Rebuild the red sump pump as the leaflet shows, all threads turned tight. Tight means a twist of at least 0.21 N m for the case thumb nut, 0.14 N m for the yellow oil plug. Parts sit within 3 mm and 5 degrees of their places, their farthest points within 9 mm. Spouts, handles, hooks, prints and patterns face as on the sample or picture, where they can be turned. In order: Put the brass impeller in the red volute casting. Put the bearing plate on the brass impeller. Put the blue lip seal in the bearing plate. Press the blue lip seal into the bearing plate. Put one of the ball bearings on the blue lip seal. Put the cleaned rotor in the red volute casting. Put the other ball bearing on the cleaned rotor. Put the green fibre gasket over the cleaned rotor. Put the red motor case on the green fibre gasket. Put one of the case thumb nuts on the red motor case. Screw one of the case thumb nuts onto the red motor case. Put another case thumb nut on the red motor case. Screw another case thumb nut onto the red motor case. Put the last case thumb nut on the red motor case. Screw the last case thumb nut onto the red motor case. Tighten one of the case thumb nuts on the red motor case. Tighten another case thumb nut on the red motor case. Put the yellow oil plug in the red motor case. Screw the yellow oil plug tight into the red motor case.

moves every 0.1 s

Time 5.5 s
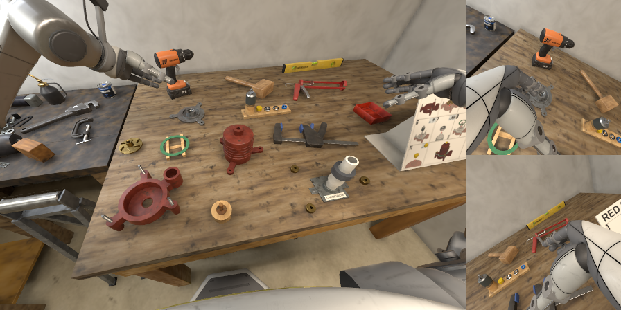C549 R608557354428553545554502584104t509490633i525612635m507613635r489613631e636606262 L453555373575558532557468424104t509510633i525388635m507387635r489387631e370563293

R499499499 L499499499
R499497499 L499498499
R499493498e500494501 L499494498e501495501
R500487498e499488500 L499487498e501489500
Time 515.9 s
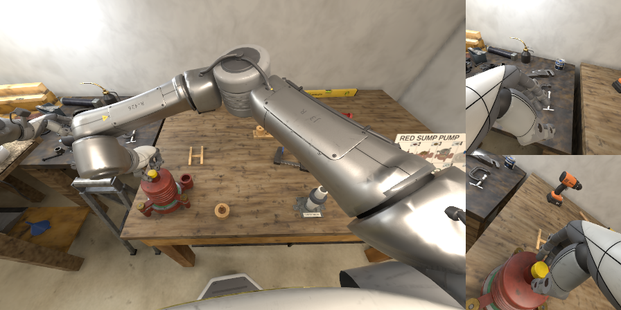C549 R434619333500600500506500600031t515527635i526574636m507574635r489544571e510538328 L356611378555576534553500415031t515473634i525426635m507426635r489456571e350557254

R502499500500454500500
R501499499499454501500
R501498499499454501500
R502499499499454501500
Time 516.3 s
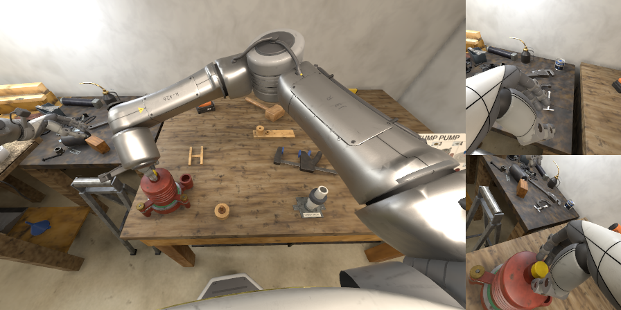C549 R434619333501600500440501580031t515527635i526574636m507574635r489543571e525534335 L356611378555576534553500415031t515473634i525426635m507426635r489456571e350557254

R502499499499455501500
R501499500499456501500
R500499500499459501500e519505506
R500498501500475502500e507500502
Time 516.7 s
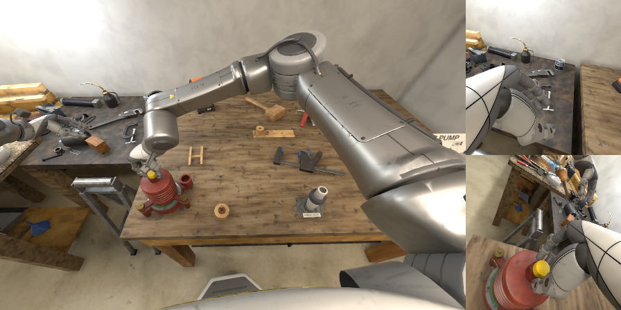C549 R434619333501600500405501530031t515527635i526574636m507574635r489543571e537536338 L356611378555577534553500415031t515473634i525426635m507426635r489456571e350558253

R500497501500491502500
R500499499
hold
Rt501503500i500497500m500499500
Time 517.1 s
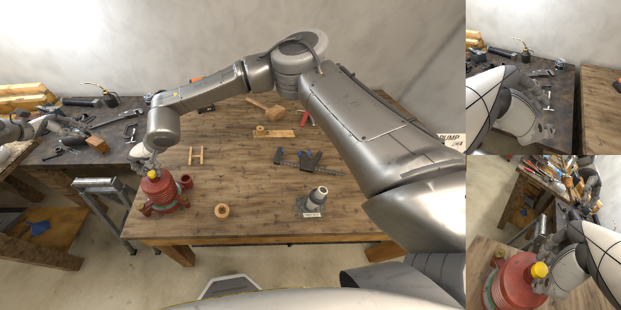C549 R434619333500600500404500527031t515527635i526574636m507574635r489543571e538535339 L356611378555576534553500415031t515473634i525426635m507426635r489456571e350557253

Rt501506500i500494500m500495500
R502499499
Rt500501500i500498500m500498500
R501499498500502500500t500505498i499498499m500500499
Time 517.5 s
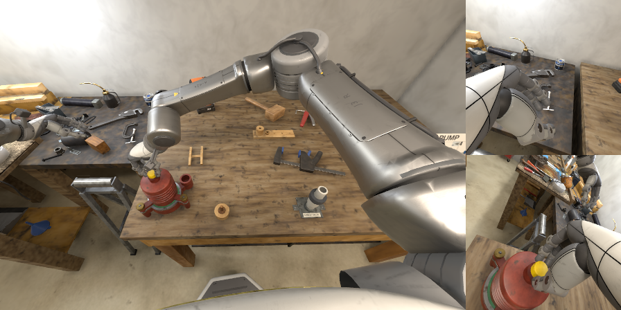C549 R434619333500600500404500527023t515530635i526570636m507570635r489543571e538535339 L356611378555576534553500415031t515473634i525426635m507426635r489456571e350557253

R502500498500516499500t501510497i499495498m500498498r500500497e493505499
R502500498500532499500t501514496i499494498m499496498e489508498
R501499499500542500500t501512497i499493498r500500497
R501498499501548500500t501512497i499492498m500495499r500500497
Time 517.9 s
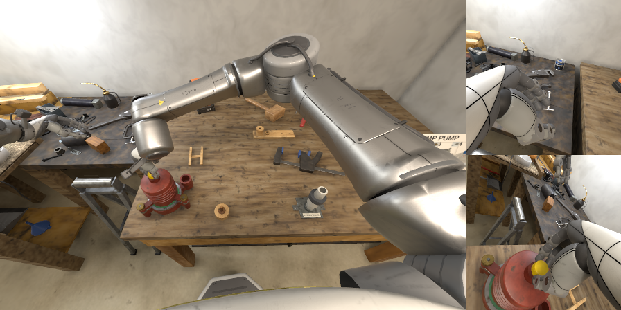C549 R434619333501600498428502570020t516533634i526570635m506569634r489543568e533536338 L356611378555576534553500415031t515473634i525426635m507426635r489456571e350558253

R500498499501552500500t501512497r500500497
R500498500501554500500t500512497r500500497
R501498499501554499500t501514496r500500497
R501498499502554499500t501514496i498493498r500501497
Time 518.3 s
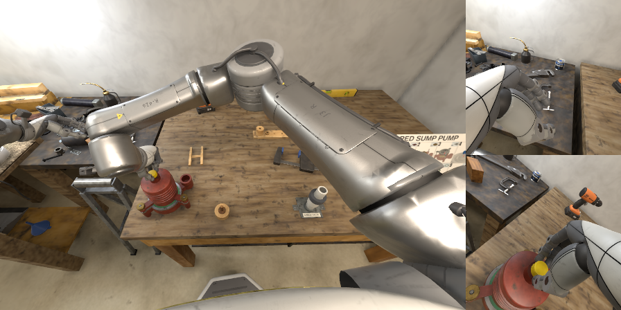C549 R434619333499600498490502599020t516533634i526569635m507568634r490543565e516537331 L356611378555576534553500415031t515473634i525426635m507426635r489456571e350558254

R501499499502554499500t501514496r500501497
R501498500501554499500t501514496e463528477
R501498500500545499500t501514496r500501498e472532480
R502499499501524500500t501514496
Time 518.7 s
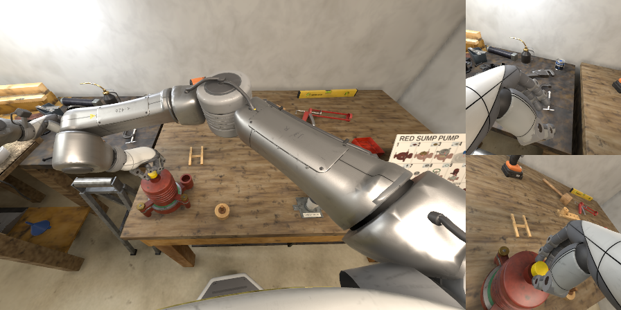C549 R434619333500600499564501576020t516533634i526569635m507568634r489545561e502546323 L356611378555576534553500415031t515473634i525426635m507426635r489456571e351557254

R502498499501508500500t500514496r499501499
Rt500514496r499502499
Rt500514496
Rt500508498i499496499m500498499r500501500
Rt500501500i500499500m500499500r501499501
Rt500499500i500501500m500501500
R502499500
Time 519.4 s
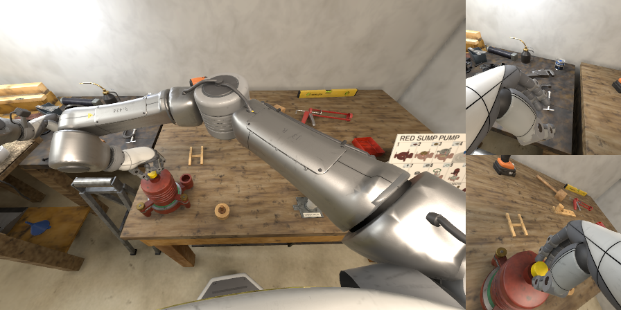C549 R434619333500600500567500574022t515531635i526569636m507569635r489546561e501547322 L356611378555576534553500415031t515473634i525426635m507426635r489456571e350557254

Rt500500499i500501500m500502500
R502499499t500500499i500502500
Rt500498500i500504500m500504500
Rt500497500m500502500
